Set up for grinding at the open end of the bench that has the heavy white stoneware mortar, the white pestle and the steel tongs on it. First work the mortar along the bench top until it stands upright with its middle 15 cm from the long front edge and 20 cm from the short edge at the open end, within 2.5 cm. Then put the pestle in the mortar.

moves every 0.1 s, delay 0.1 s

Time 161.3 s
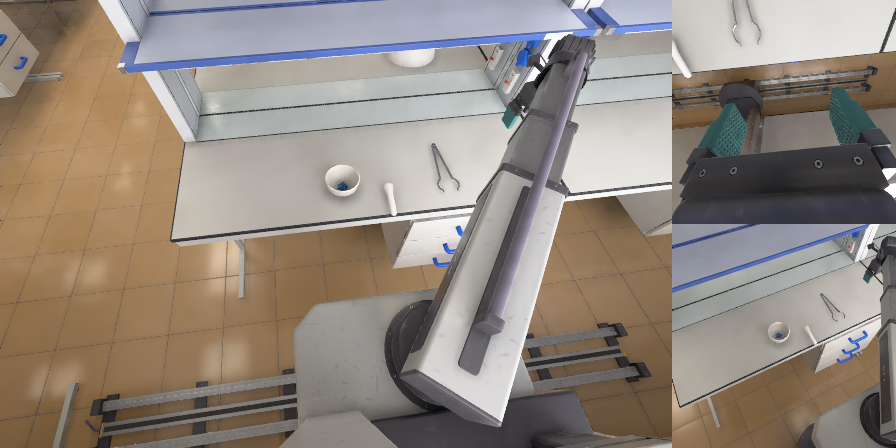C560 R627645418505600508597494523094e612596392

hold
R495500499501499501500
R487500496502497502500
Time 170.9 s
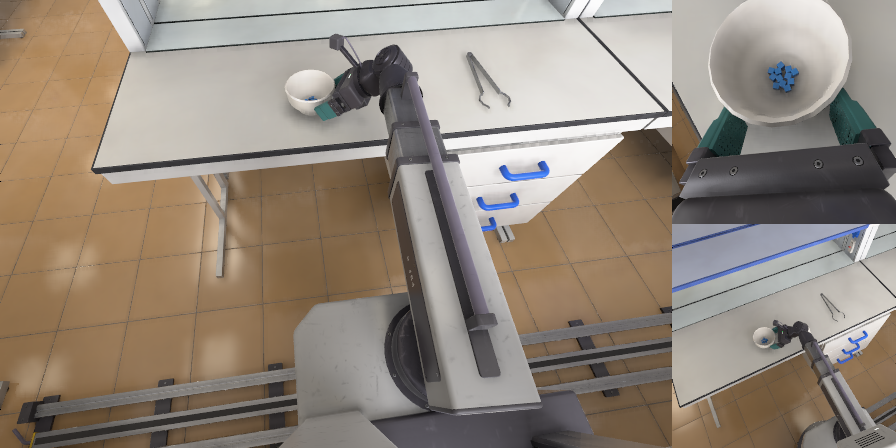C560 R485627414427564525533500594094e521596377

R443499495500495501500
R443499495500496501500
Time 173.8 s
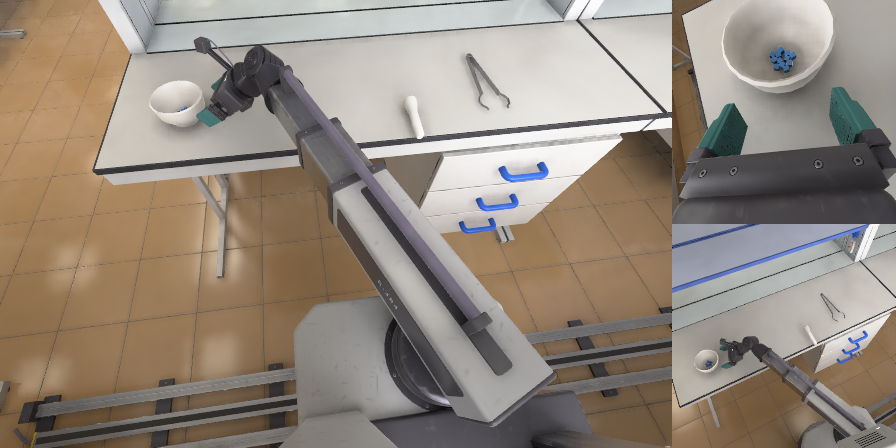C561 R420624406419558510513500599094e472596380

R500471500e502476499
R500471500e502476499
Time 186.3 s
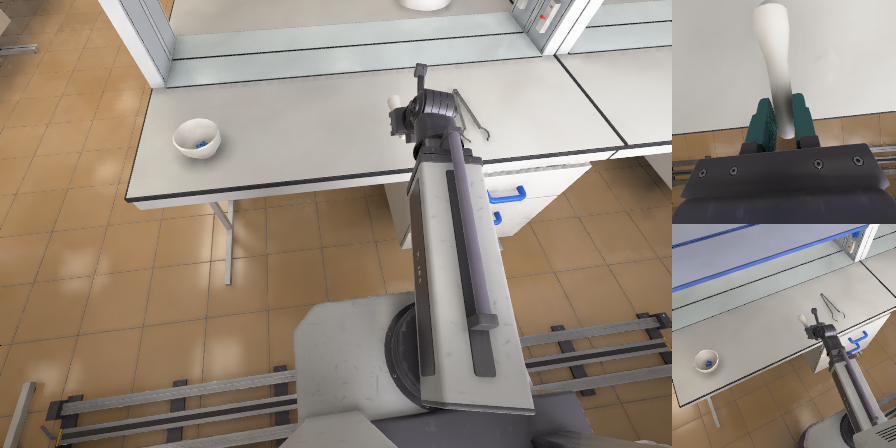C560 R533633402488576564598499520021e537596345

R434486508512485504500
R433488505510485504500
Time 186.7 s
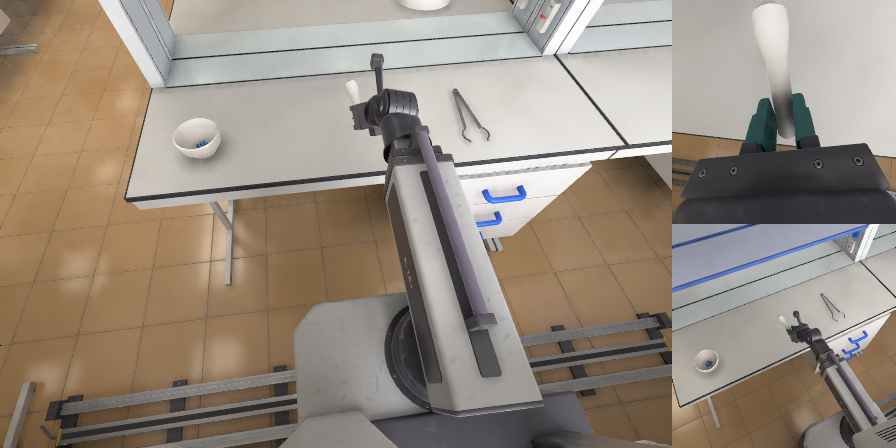C560 R506628405471565570592499539021e522596346

R433500500500485500500
R433500502499485500500
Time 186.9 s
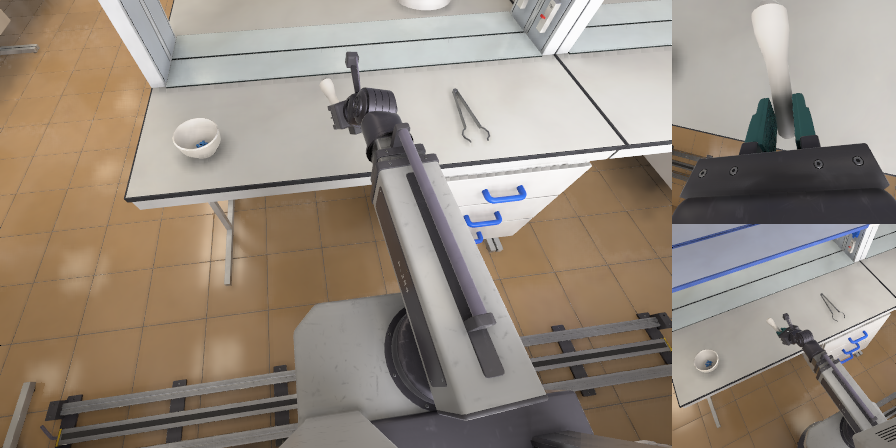C560 R493628404464565567588499548021e514596348

R433500504499486500500
R434500505499487501500
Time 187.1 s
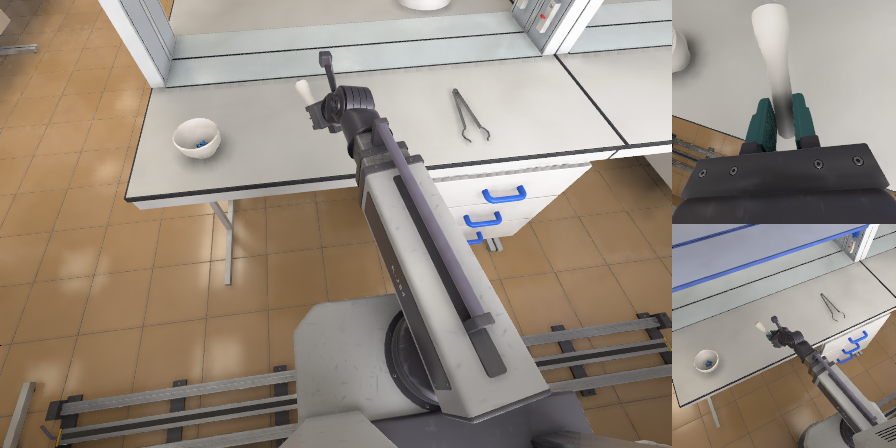C560 R479628405458566562582499557021e506596352

R434501505500487500500
R433501505500487500500
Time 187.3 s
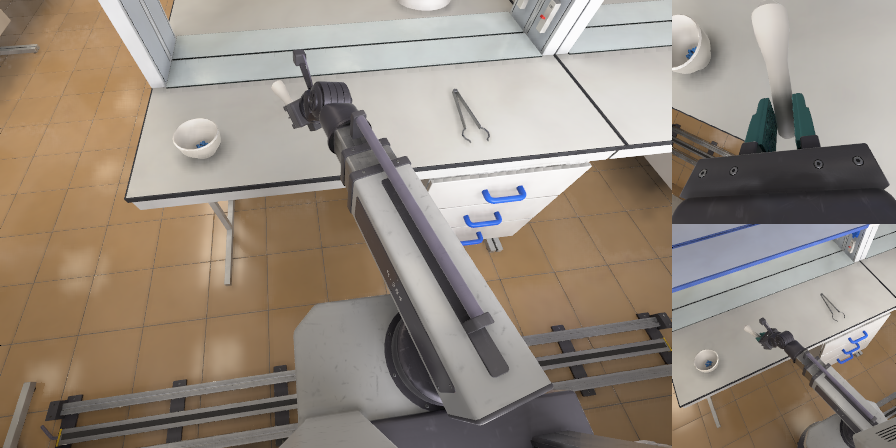C560 R466629406453566558577499563021e496596356

R433502503499488499500
R434504501497489498500
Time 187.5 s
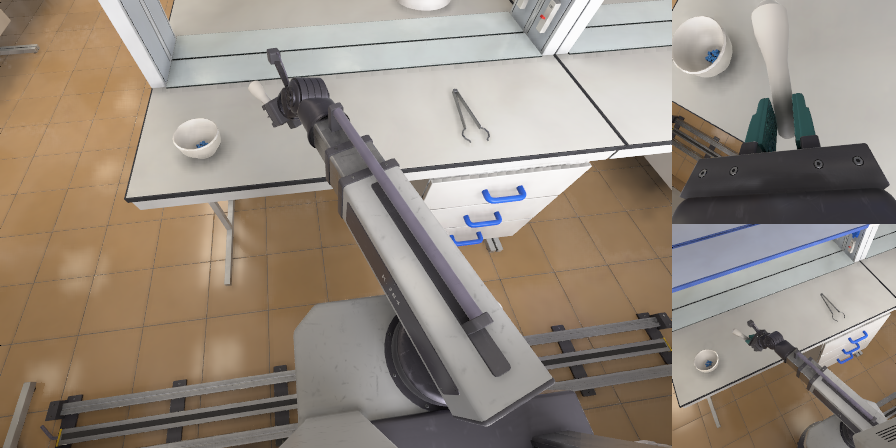C560 R452629407448567554571499570021e487596359

R436509497494489495500
R439514493492488491500
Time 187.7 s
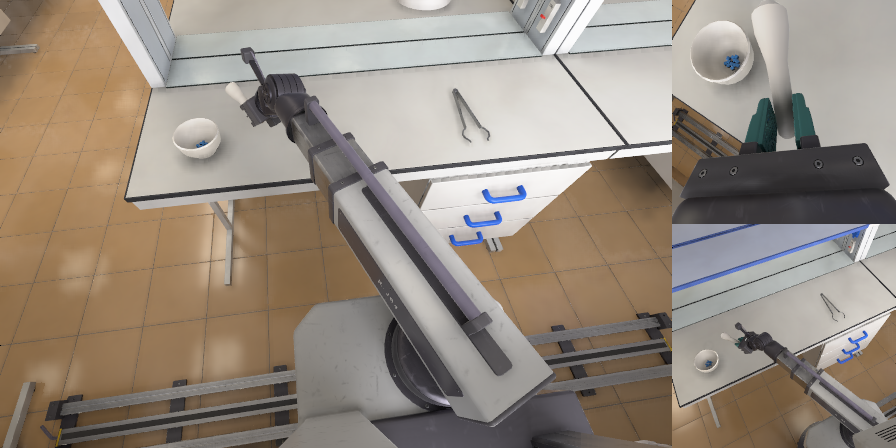C560 R439630407446569548566499575021e476596363

R446517488490489488500
R454518486490490487500
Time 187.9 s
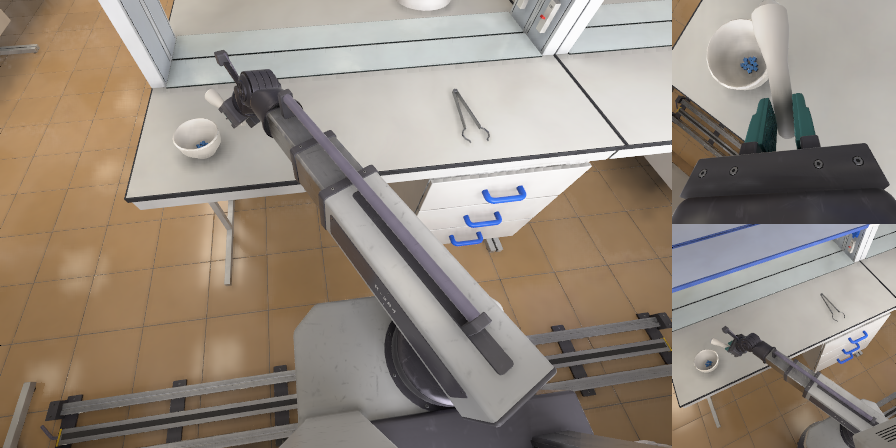C560 R427633405448576539560499580021e464596366

R467514488492493488500
R478510491494495491500
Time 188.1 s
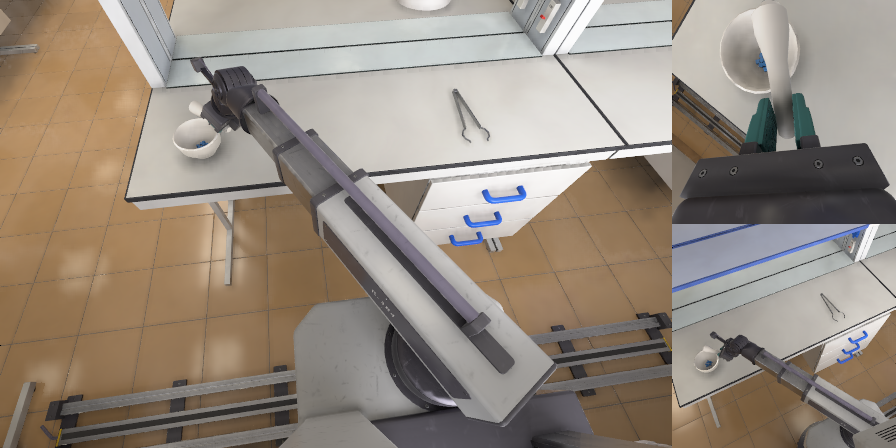C560 R418637402453583531554499584021e455596368

R490504495
R497502498499499499500
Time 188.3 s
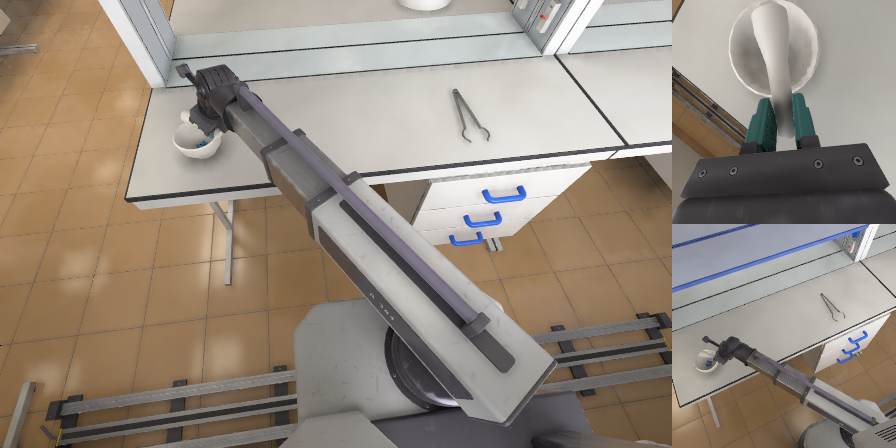C560 R415639401457587527552499585021e451596368

hold
R500500500
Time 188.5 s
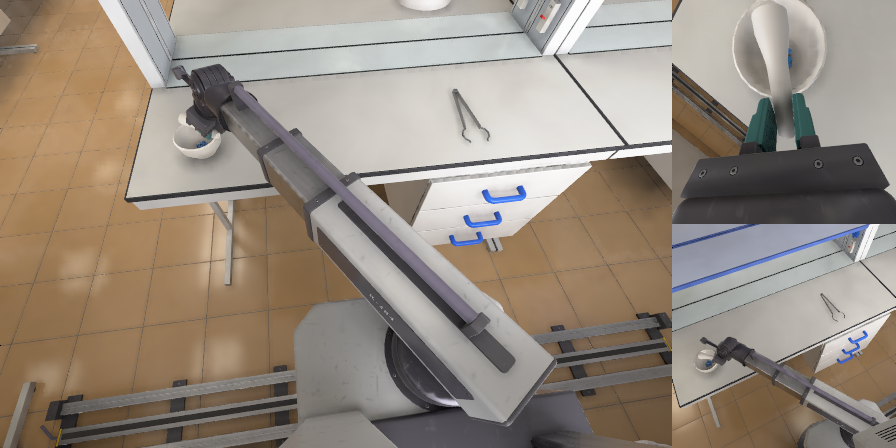C560 R414639400458587526552499586021e451596368

hold
R499501500499500499500
R499503500497500496500
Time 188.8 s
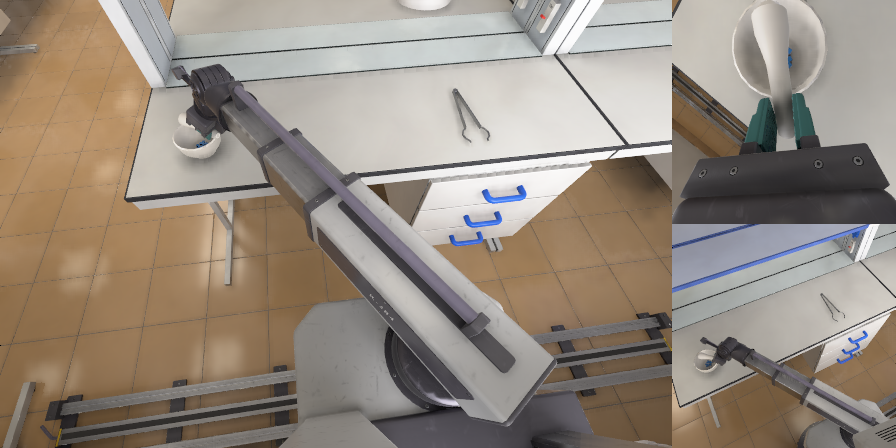C560 R414639400458587526552499586021e451596369

R498506501495500493500
R497509502493500489500
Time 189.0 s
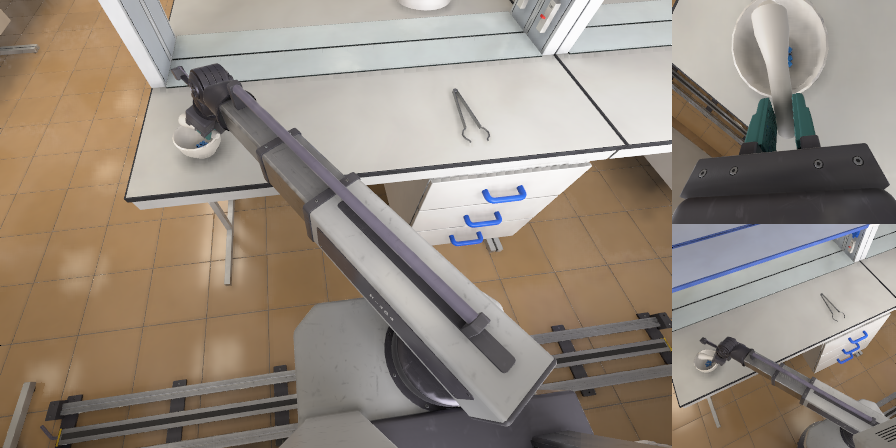C560 R414640400461589524552500586021e449596370

R496511502491500487500
R496510502491500485500
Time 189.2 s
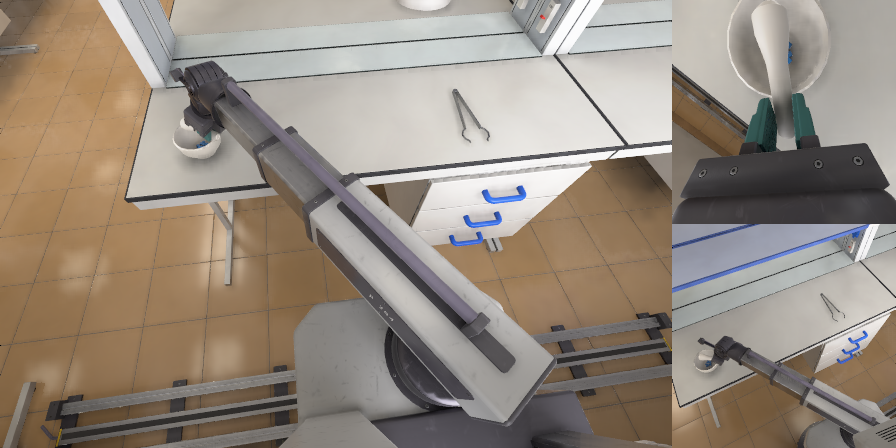C560 R413642401468593519552500586021e444596374

R497508502491500485500
R497505502491500485500
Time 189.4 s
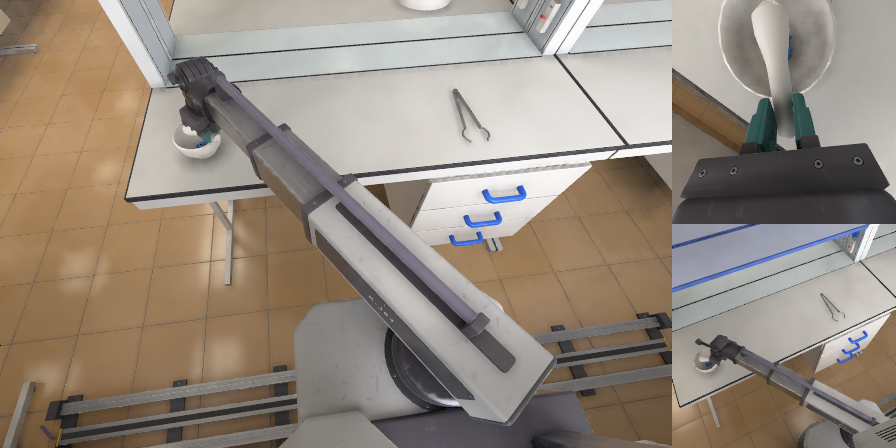C560 R413644401478597513552500586021e439596377

R497504502491500485500
R496503502491500485500
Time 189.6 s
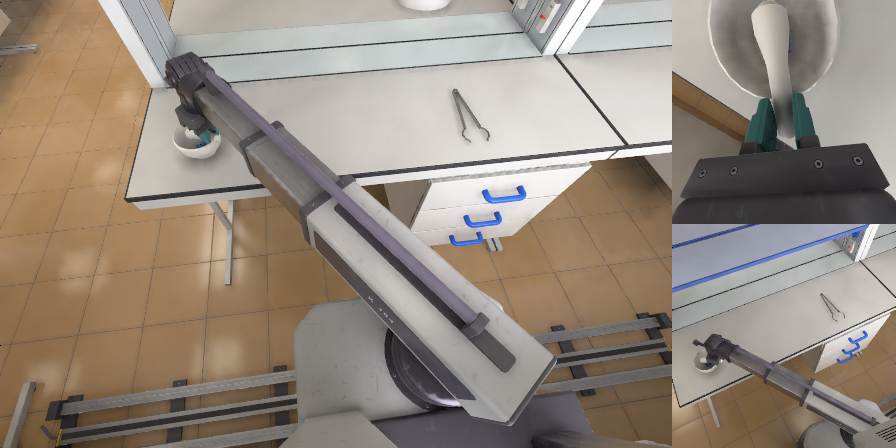C560 R412645401489599506552500586021e433596381

R497501501492500487500
R497500501494500490500
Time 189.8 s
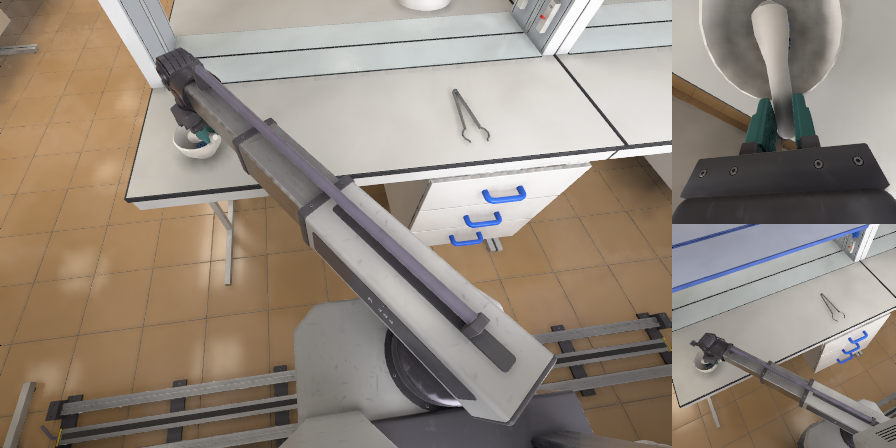C560 R411645402499600500552500586021e428596384

R498499501496500494500
hold
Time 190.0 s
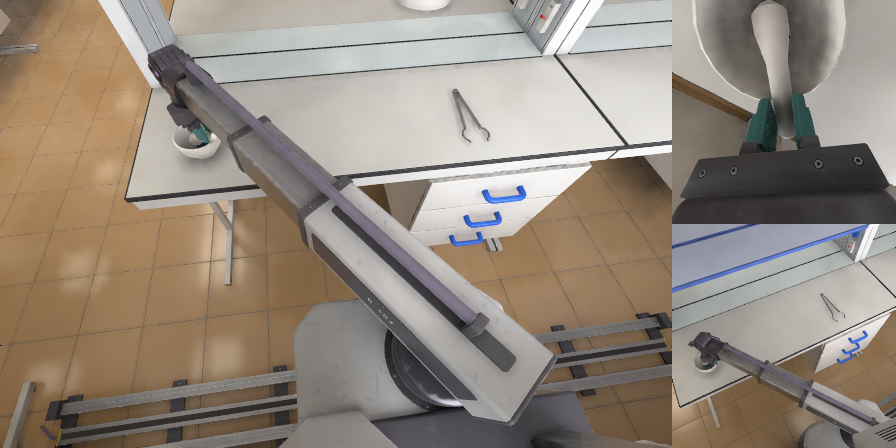C560 R411645402505600497552500586021e425596386

R500501500499500499521
R501500499500500500500
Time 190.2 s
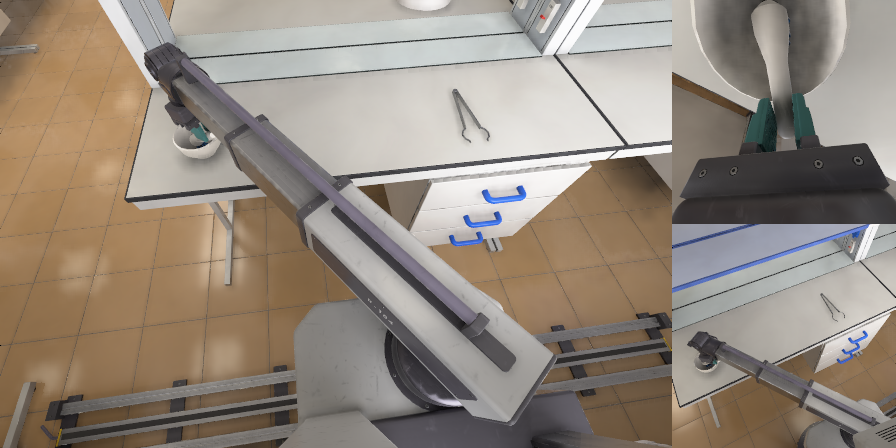C560 R411645402507600495552500586021e425596386

R500500500
hold
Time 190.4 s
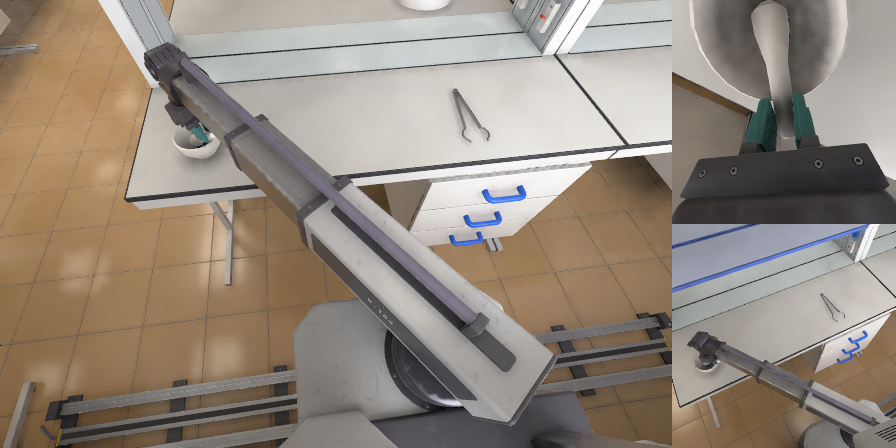C560 R411645402507600495552500586021e425596386

hold
hold
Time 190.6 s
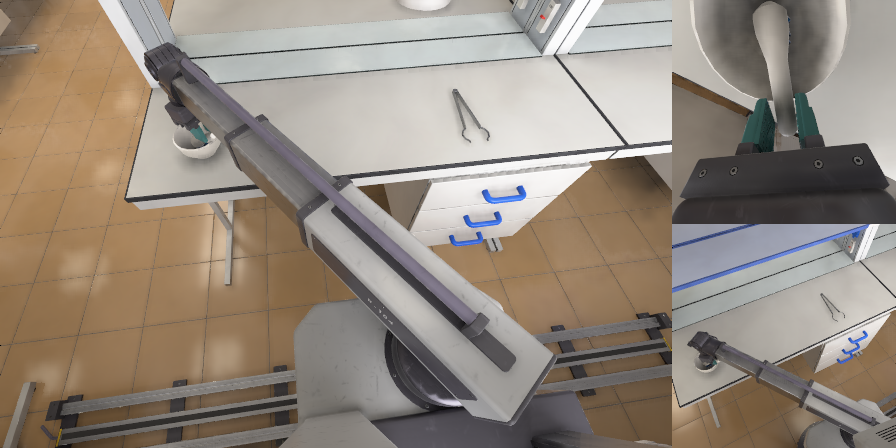C560 R411645402507600495552500586035e425596386

hold
hold
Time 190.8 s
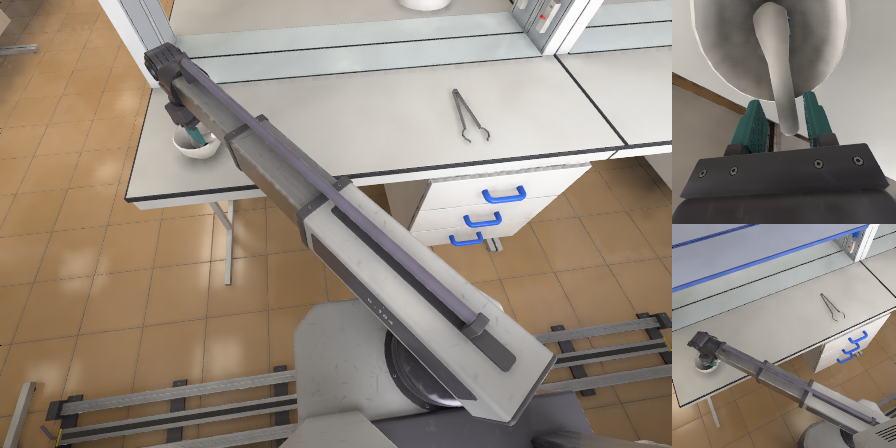C560 R411645402507600496552500586042e425596386

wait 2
R501501499502500503540
R503501498505500507540
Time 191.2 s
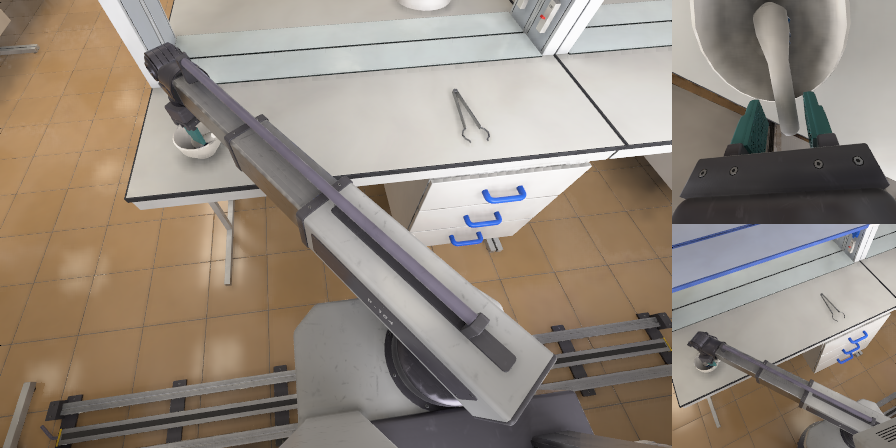C560 R411645402506600496552500586042e426596386

R505500497508500511540
R506498497509500515540
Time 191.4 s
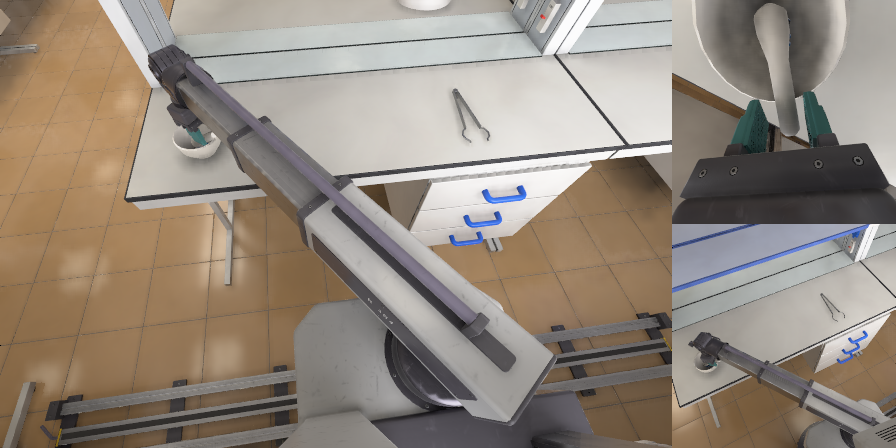C560 R412645401498600502552500586051e430596382

R507496496509500516540
R509494495510500516534
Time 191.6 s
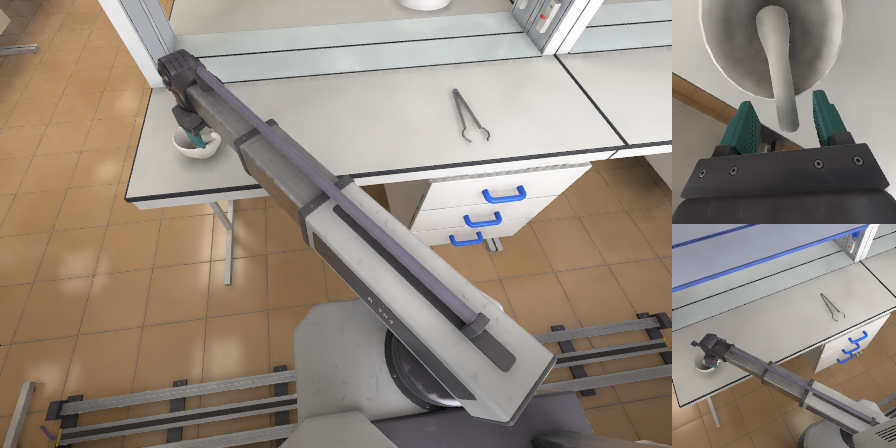C560 R413645401487599508552500586069e436596378

R512492493511500517500
R514490491510500517500
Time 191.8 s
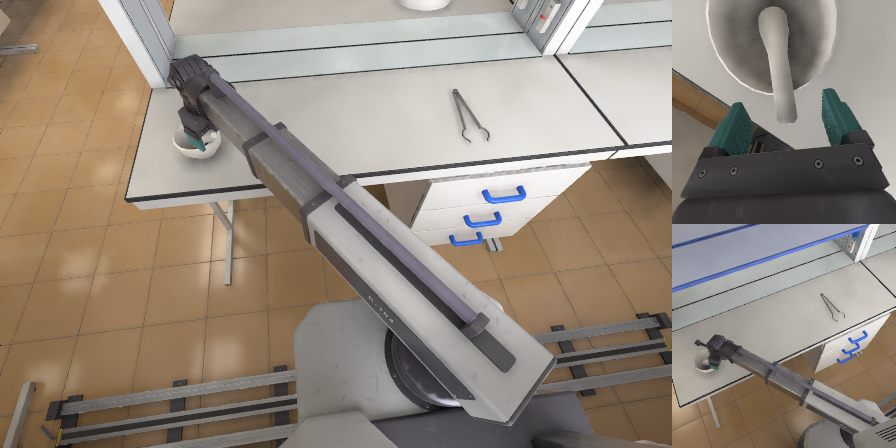C560 R415643399476596515552500586087e444596373

R518488489510500517500
R520486488510500516500
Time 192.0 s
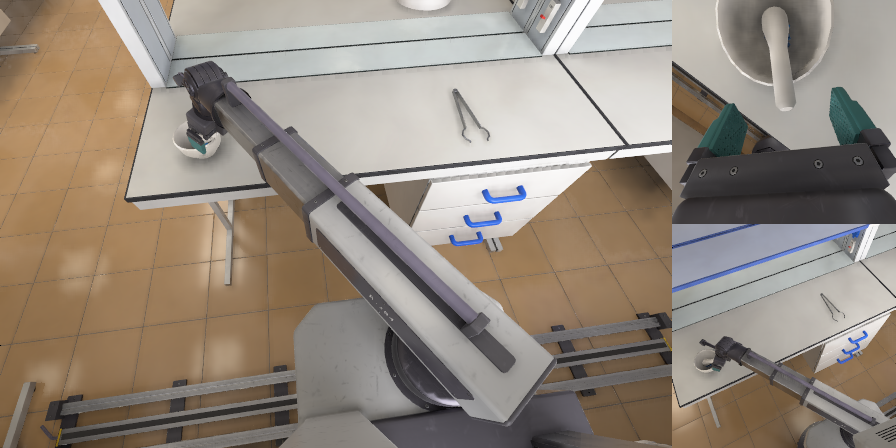C560 R419641397465591521552500586094e452596368

R522484487510500517500
R522482487510500517500
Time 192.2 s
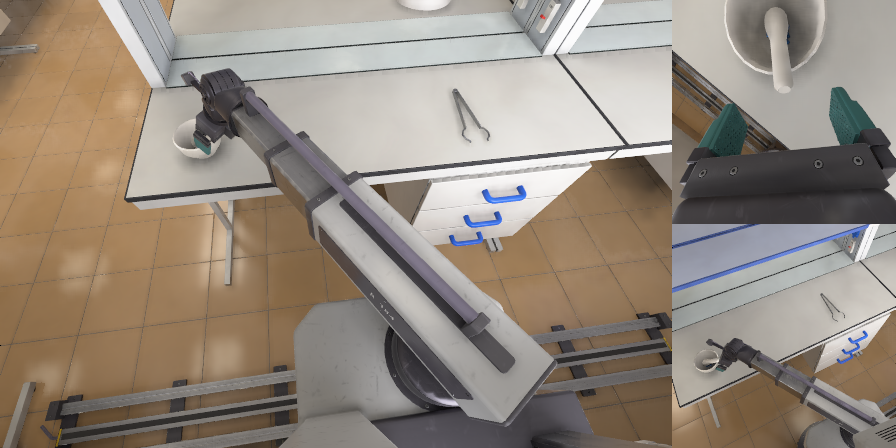C560 R423638395455585527552500586094e461596362

R523480486510500517500
R521479486510500516500
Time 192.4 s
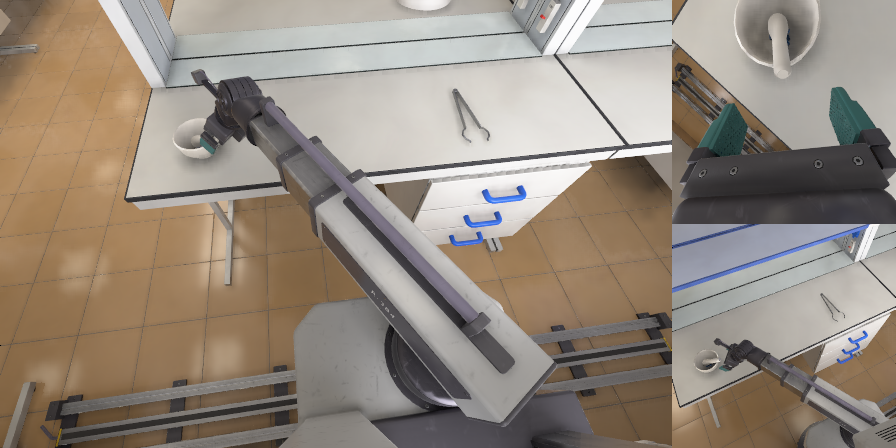C560 R428634392445577533552500586094e470596356

R518482489509500513500
R513485492506500510500
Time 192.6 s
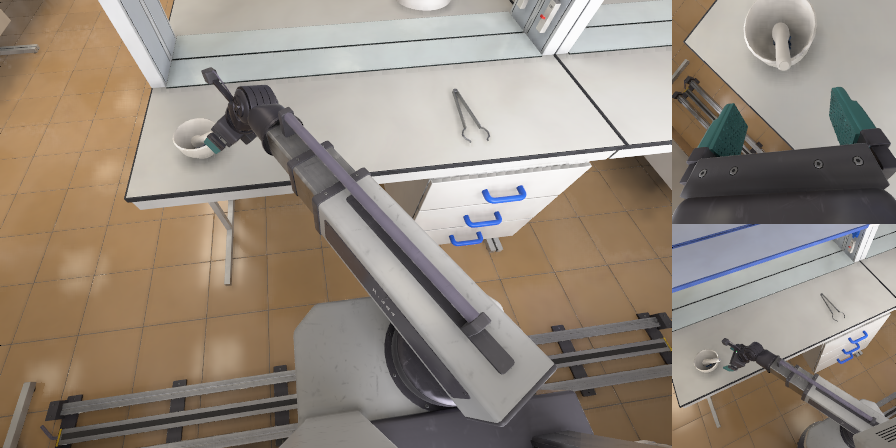C560 R432630390438569538552500586094e477596351

R507492496503500506500
R503497499
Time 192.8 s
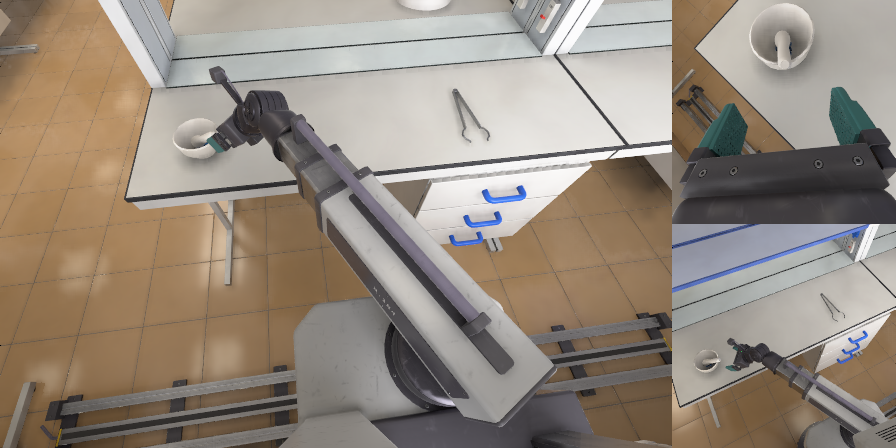C560 R434628388435565540552500586094e480596349

hold
hold
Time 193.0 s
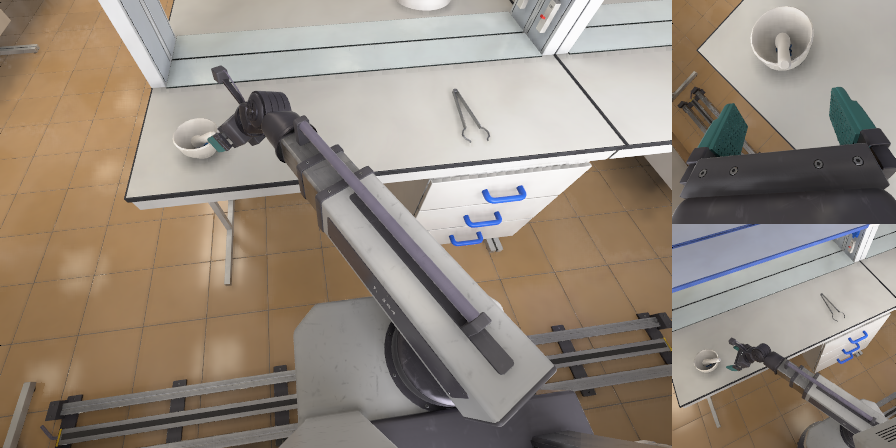C560 R434628388434564540552500586094e480596349

hold
hold
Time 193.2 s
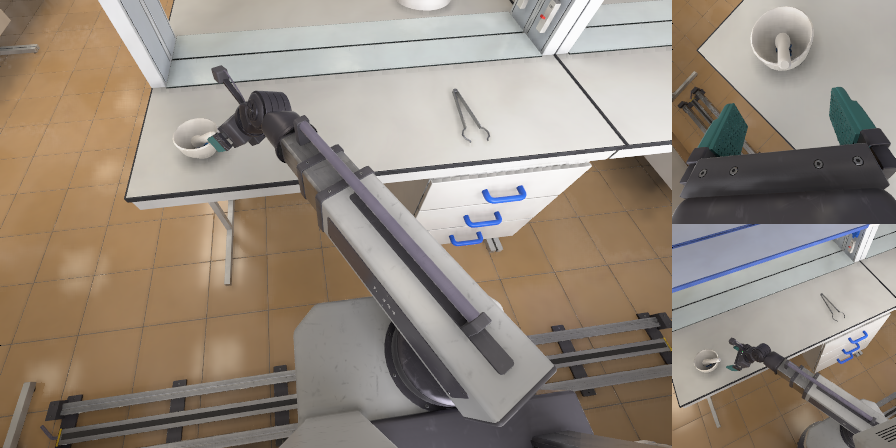C560 R434628389434564540552500586094e480596349

hold
hold
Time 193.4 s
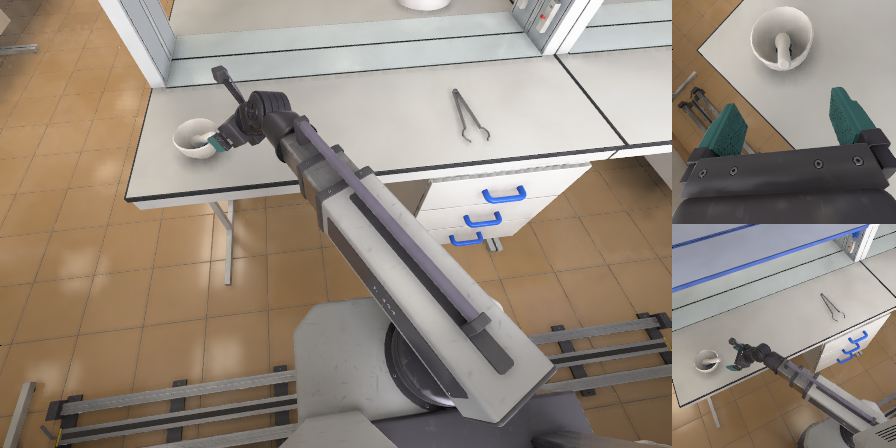C560 R434628388434564540552500586094e480596349

hold
hold
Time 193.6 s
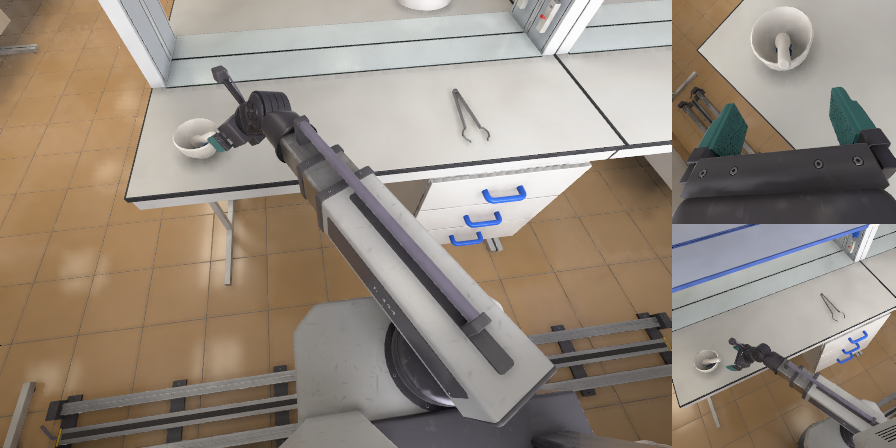C560 R434628388434564540552500586094e480596349

done
